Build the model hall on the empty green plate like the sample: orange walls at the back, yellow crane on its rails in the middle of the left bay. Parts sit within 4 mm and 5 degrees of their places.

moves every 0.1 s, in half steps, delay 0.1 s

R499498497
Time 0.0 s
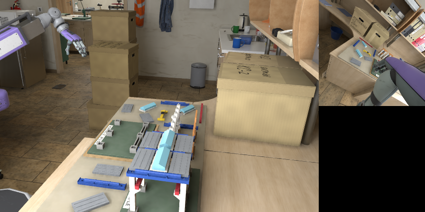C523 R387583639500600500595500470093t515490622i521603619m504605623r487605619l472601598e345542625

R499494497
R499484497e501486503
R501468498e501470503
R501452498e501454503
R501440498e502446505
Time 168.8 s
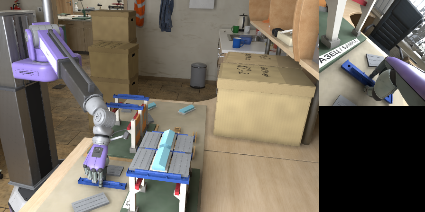C523 R453661458501600503483503401008t515527623i516564623m506536587r492532578l482532571e439603504

Rt501515495i501490498m500498496r500499496l501500497
Rt501519493i502484496l502499496
Rm500498496r500499496
Rt502519493i503484496m500498496r500499496l502500496
Rm500498496r500499496l502499496
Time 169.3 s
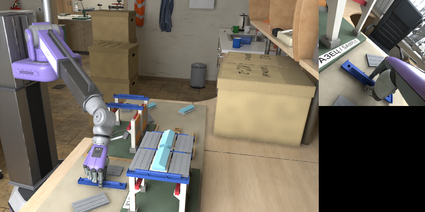C523 R453661458501600503483503401005t515529623i516563622m506535583r492531575l483531567e439603504

Rm500499496r500499496
Rm501499496r500499496l501499496
Ri501486496m501499496r500499496
Rm500499496r500499496l500500497
R500498500m500499496r500499496l500500498
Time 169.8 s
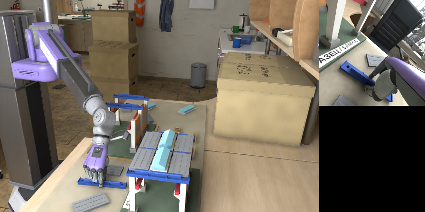C523 R453661458501600503483503401004t515529623i517562622m507532577r492529570l484530561e439603504

R498496499
R498494499t502519494i502485496m500500497r500500496l500501498
R499488502
R502476505
R503462514t502517494m500501497r500500497
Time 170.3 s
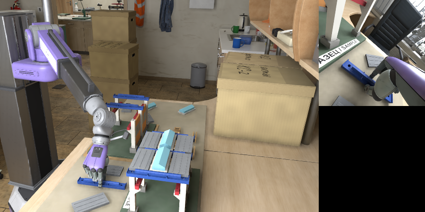C523 R453661458500600503483503401003t515530622i516564622m507532572r492529565l483531557e439602504

R507440533
R512418552
R517408568
R518410577
R515416583
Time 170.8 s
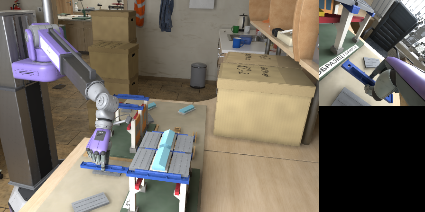C523 R455646466500600502483502401003t515530622i516564622m507533570r492528564l483531557e441590513

R515418585
R511422588
R509424589
R507426595
R504432596
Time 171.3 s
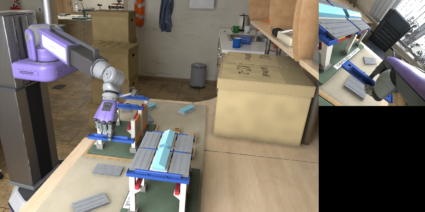C523 R458627487500600502483502401003t515530622i516564622m507533570r492528564l483531557e442573532

R502438597500500500500
R500448596
R497470582
R495490562
R497508535
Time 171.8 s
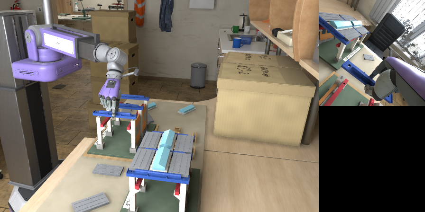C523 R459614509500600501483502401003t515530622i516564622m507533570r492528564l483531557e440562552

R499514515
R499512502
hold
hold
hold
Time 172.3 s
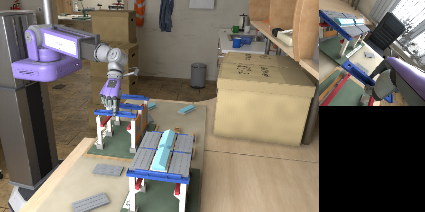C523 R459616513500600502483502401003t515530622i516564622m507533570r492528564l483531557e440564556

hold
R499502502498502499500
R499506502497502501500
R497510501
R498512499
R498512499
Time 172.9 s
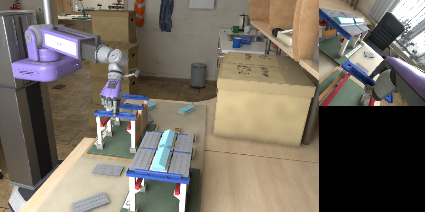C523 R459618514500600501482501402003t515530622i516564622m507533570r492528564l483531557e440565556

R500510500
R498508499
R497506501
R497502501
hold
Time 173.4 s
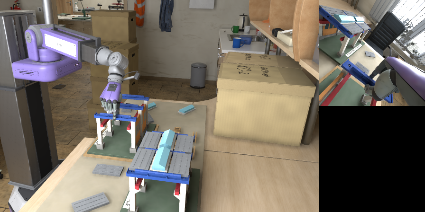C523 R458620513500600501482501402003t515530622i516564622m507533570r492528564l483531557e440567556

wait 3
R498500499
hold
hold
R500500500t501515495i502485496
Rt501507499i501493499r500500499
Rt500499500i500501500r500500501
Rr499500500
Ri500501500r500500499
Rt500500499i500501500r500500499
R498500499t500498500i500502500
Rt500493500i500506500m500500503r500500502l500500502
Ri500507500m500502506r499501505
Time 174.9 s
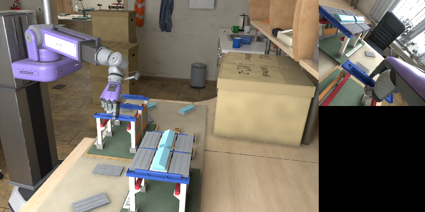C523 R459620513500600501482501402008t515527622i515566623m507533570r493528564l483531557e440567556

Rt500496500i500505500m500502508r499501505l500500508
Rm499502511r499502510l500500508
R499484497m499501507l500501509
R500464496i500501500r500502506
R501448481501500498500t500496500i500504500m500501503r500501503l500502505
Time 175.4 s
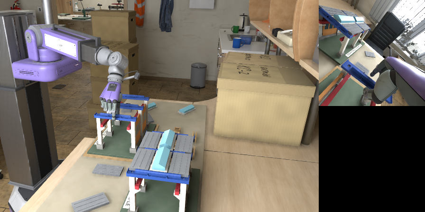C523 R458619513500600501482501402017t515522622i516573623m506535582r492530575l482531567e440567556

R503444463503498499500t500493500i500508500m500501503l500501502
R503460437507498498500t500490500i499510500m500501503l500501502
R501484419509498499500t500489500i499511500m500501502
R498516405509500499500t500489500i500511499m500500502
R495542402507500498500i500507499l500500501
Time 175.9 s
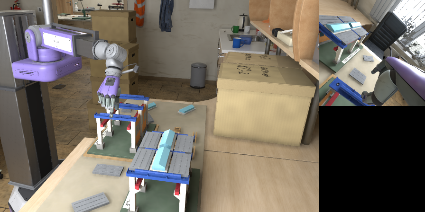C523 R459610501501600506483506402035t515511622i515585623m506536586r492531578l482532570e441558545

R490566408507500498500m500500501
R488580420507498498500
R489592438505498498500
R490602453
R492606471501500498500
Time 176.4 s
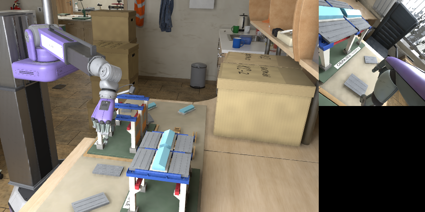C523 R457628481502599512484512402043t515505622i515590622m506536587r492531578l482532570e441570523

R495604485
R498590495
R498572499500500500500
R498548499
R498532499
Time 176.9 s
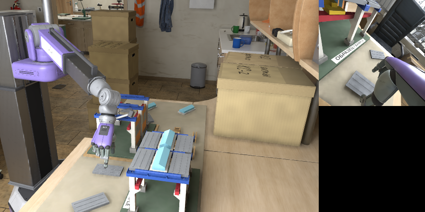C523 R457650478502599513484513402043t515505622i515590622m506536587r492531578l482532570e441590519

R498516499
R499506502
hold
hold
hold
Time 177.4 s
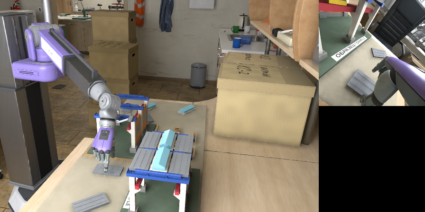C523 R457653478502599513484513402043t515505622i515590622m506536587r492531578l482532570e441594518

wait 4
R499516502
R499532502t500503500i500501500
R499538502i500498500
R497528501
R497516501
Rt500499500i500498501
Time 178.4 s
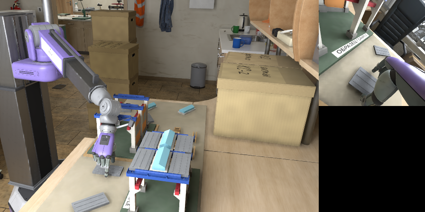C523 R457660478502599513484513402040t515508622i515589622m506536587r492531578l482532570e441599518

Rt500500499
hold
R500498500
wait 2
Rt500501500i500496500
Rt500503500i500494500
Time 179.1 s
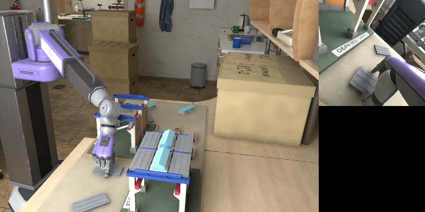C523 R457661478502599513484513402038t515508621i515587623m506536587r492531578l482532570e441600518

Ri500496500
Ri500495500
Rt500502500i500493500
Rt500502500i500493500
Rt500503500i500494500
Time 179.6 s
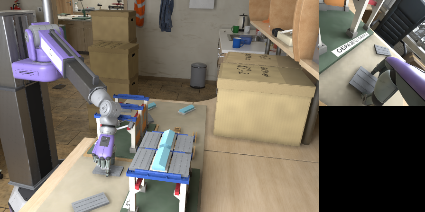C523 R457661478502599513484513402030t515512622i515578623m506536587r492531578l482532570e441600518

Rt500503500i500501500
Rt500503500
Rt500502500i500498500
Rt500508499i500489499m500499497r500499497l501500498
Rt501515498i501482498m500498496r500499496l502499496
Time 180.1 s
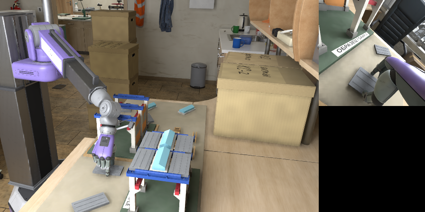C523 R457660478502599513484513402026t515515622i516576623m506536587r492531578l482532570e441600518

Rt502518497i502482498m500498496r500499496
R499500502t502520496i502482497m500498496r500499496l502499496
Rm500498496r500499496l501499496
Rt502521495m500499496r500499496
Rm500499496r500499496l501499496
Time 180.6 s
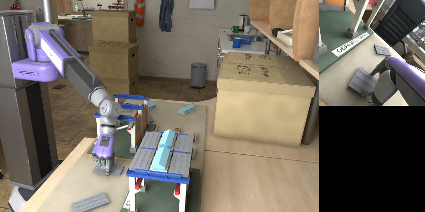C523 R457660478502599513484513402024t514515622i515573623m506533580r492530572l483531564e441600518

Rm500499496r500499496l501500496
R498498499m500499496r500499496
R498496499m500499496r500499496
R500492500t503520496m500499496r500500496l500501498
R499486502
R501472503m500500497r500500497
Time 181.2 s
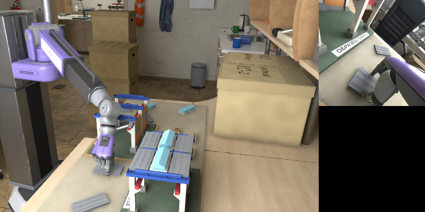C523 R457660478502599513484513402023t514515622i515573623m507532574r492528567l484530558e441600518

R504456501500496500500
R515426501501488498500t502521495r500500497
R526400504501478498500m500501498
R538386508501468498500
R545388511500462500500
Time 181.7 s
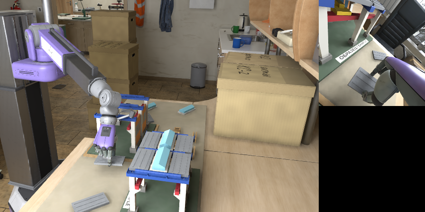C523 R459647479502599513491513401023t515515622i515573623m507532571r492528564l483531557e441588519

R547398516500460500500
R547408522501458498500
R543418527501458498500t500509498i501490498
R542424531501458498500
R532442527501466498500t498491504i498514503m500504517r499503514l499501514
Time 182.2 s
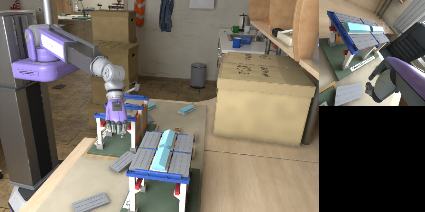C523 R470623483498599513524513404000t517535618i517556620m507532569r492528564l483531557e444568521

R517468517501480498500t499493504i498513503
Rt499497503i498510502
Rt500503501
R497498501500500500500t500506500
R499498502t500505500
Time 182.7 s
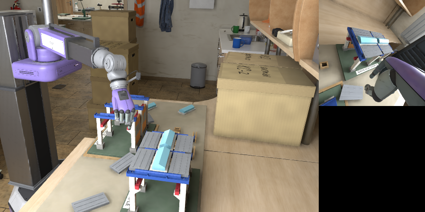C523 R475616486496599513539513409005t515531622i515566622m507536586r491531578l482532570e445562522

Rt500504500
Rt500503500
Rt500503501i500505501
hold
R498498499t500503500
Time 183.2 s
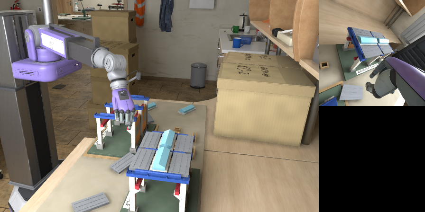C523 R475616486496599513539513409000t515537622i515568623m507536586r491531579l482532570e445562523

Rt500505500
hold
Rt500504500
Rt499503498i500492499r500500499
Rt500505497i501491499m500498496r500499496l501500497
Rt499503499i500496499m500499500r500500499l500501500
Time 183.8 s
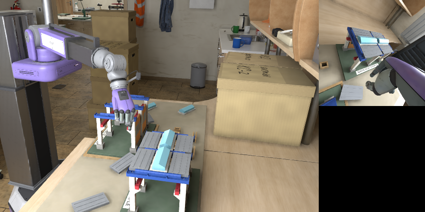C523 R475616486496599513539513409000t516540623i515569623m507537587r491531578l482532570e445562522

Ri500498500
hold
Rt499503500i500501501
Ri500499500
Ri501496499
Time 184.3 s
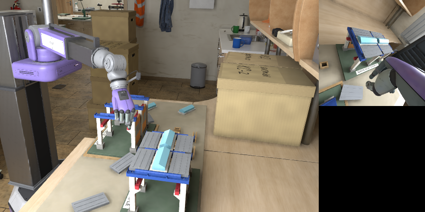C523 R475616486496599513539513409000t515540623i516564622m506537587r491532578l482533570e445562522

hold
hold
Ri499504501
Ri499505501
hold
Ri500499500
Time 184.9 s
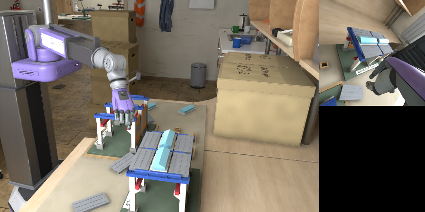C523 R475616486496599513539513409000t515540623i516564623m506537587r491532578l482533570e445562522

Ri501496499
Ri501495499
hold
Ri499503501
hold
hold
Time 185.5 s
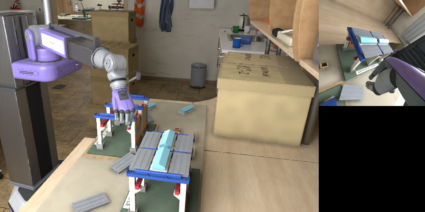C523 R475616486496599513539513409000t515540623i516562622m506537587r491532578l482533570e445562522

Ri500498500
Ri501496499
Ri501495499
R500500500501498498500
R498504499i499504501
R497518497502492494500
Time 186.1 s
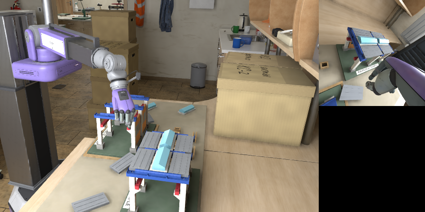C523 R475616486496599513540513409000t515540623i516559621m506537587r491532578l482533570e445562522

R498538493504486489500i499503501
R497560492506478483500i500498500
R494576493510474478500i501496499
R490584498513472477500i501495499
R485586501513470477500t499500499i500498500
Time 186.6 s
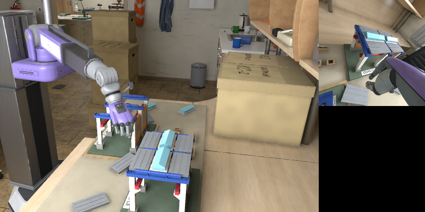C523 R474629485505598519554513417000t515540623i516560622m506537587r491532578l482533570e439571518

R481584506512470479500t499494499i499503501
R477582510514472480500t500491499i499507501
R476568512515476482500t500489499i499509501
R479550511511480487500t500488500i499510501
R486534510507488492500t500488500i500511501
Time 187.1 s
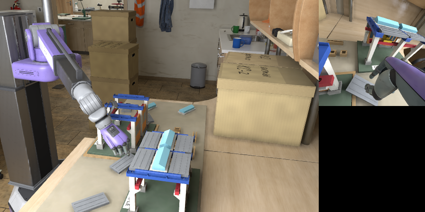C523 R470648487515594532573511433006t515530622i515566623m507536587r491532578l482533570e428591509

R492526505t500488500i500511500
R497514503503498499500t500488500i500512500
Rt500488499i500511499
Rt500488500i500511499
hold
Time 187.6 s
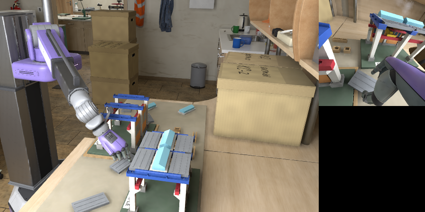C523 R469652488516592535576511436032t515512622i515583623m507536587r491532578l482533570e425597506

hold
hold
R500518500
R500538500498500499500t500502499i500498500
R500544500t500505500i500496501
R499532502t500511499i500491501m500499497r500499497l501499498
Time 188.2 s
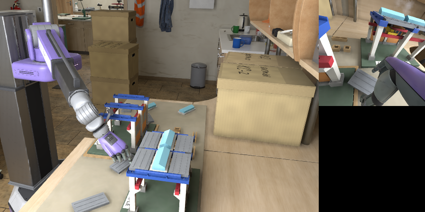C523 R469656488516592535576511436041t515506622i515588622m507536587r491532578l482533570e425600506

R499516502t500499500i500499500m499500500r500499500l501500501
Rt500498500i500502500
Rt500495500i500504499m500501502r500500501
Rt500498500l500500501
hold
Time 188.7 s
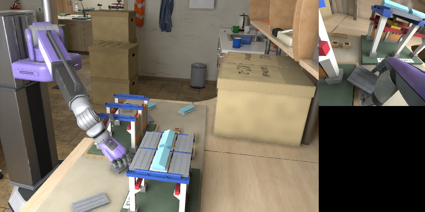C523 R469660488516593534576510436038t515508622i515586623m506536587r492531578l482532570e425604506

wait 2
R500500500t500503500i500496500
Rt500504500i500494500
Rt500504500i500496500
Ri500495500
Ri500493500
Ri500496500
Rt500505500i500492500m500499499r500500499l501500500
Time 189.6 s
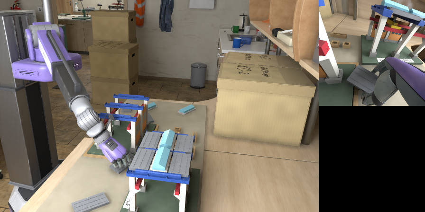C523 R469660488516593534576510436033t515511622i515580623m506537587r492531578l482532570e425604506

Rt501512499i501487500m500498496r500499496l501499497
Rt501518497i501481498l502499496
Rm500498496r500499496
Rt501518497i502481498m500498496r500499496l502500496
Rm500498496r500499496l501499496
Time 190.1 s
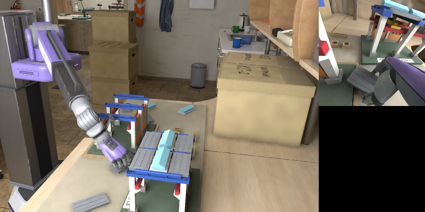C523 R469660488516593534576510436029t515512622i515578623m506535583r492530575l483531567e425604506

Rm500499496r500499496l501499496
Rm500499496r500499496l501499496
Rm500499496r500499496l501500497
Rm500499496r500499496
Rm500499496r500499496l500500498
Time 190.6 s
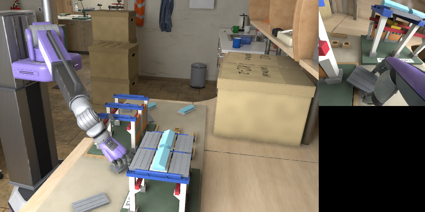C523 R469660488516593534576510436028t515513622i516579623m507532577r492529570l484530560e425604506

hold
Rm500500497r500500496l500501499
hold
hold
Rm500501498r500501498l500500499
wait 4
R499496502
R499494502
R499490502
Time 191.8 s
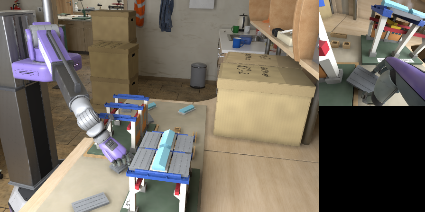C523 R469660488516593534576510436028t515513622i516579623m507533570r492529564l483531556e425604506

R500486500
R498474499
R498456499
R497422501
R499394502
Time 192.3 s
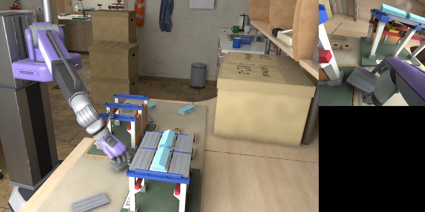C523 R469656488516593534576510436028t515513622i516579623m507533570r492529564l483531556e425600507

R499378502
R501374503
R502374507500498500500
R504376517500494500500
R509388538497484501500
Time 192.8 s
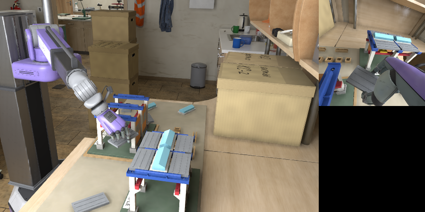C523 R469628488516593534576510436028t515512622i516578623m507533570r492529564l483531556e425577508

R517400562494474500500
R521416585491466501500
R521432596489460500500
R519454601489458500500
R517472601490458498500
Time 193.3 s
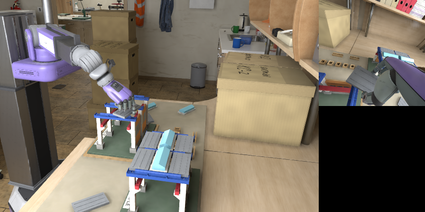C523 R473606503508595531588508453028t515512622i516578623m507533570r492529564l483531556e428557518

R515498591493462497500
R511522577493468497500
R507544554496478499500
R502554533498486499500
R501546515
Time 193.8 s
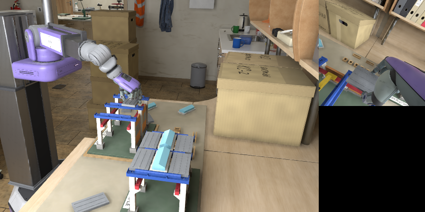C523 R476607523501597525598504480028t515512622i516578623m507533570r492529564l483531556e431558532

R500532506
hold
R498504499
hold
hold
hold
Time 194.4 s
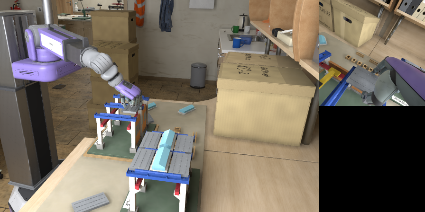C523 R476614525501597525598504482028t515512622i516578623m507533570r492529564l483531556e431564533

R500502500
R498506499499498497500
R498510499
R496510499
R498510499
R498510499
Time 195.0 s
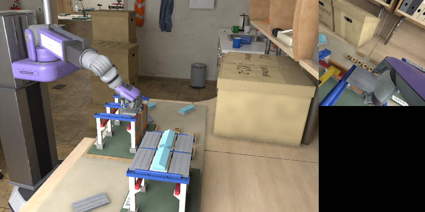C523 R476616525501597524599503483028t515512622i516578623m507533570r492529564l483531556e431566532

R499510502
R499508502
hold
hold
hold
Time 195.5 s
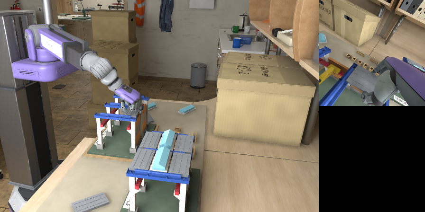C523 R476618525501597524599503483029t515512622i516579623m507533570r492529564l483531556e431568532

Rt501509499i501490499
Rt501500500i500499500
Rt500499500i500501500
hold
Rt499499500i500500501
Rt500499500i500501500
Rt500495500i500505500m500500501r500500501l500500501
Rt500494499i500507499m500501508r499501507l500501505
Rt500496499m500501511r499501506l500499507
